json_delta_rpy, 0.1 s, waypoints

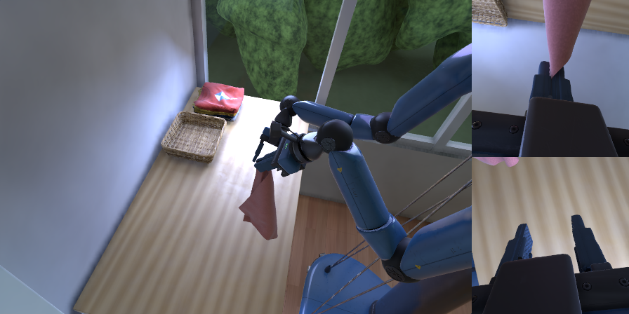R 550 -161 167, 21 69 -70, 97 -8 21, 50. L 518 46 400, 67 -6 -74, 6 100 -3, 5. Base. Camera 433 581 1036, 19 -63 -75, -95 -31 3

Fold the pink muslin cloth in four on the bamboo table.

{"right": {"position": {"x": 0.3, "y": -0.3, "z": 0.1}, "rotation": {"roll": -0.5, "pitch": 0.1, "yaw": 0.3}}, "left": {"position": {"x": 0.3, "y": -0.6, "z": 0.6}, "rotation": {"roll": -0.4, "pitch": 0.2, "yaw": 0.4}, "grip": 0.00}, "base": {"forward": -0.3, "left": 0.4, "turn_left": 0.0}}
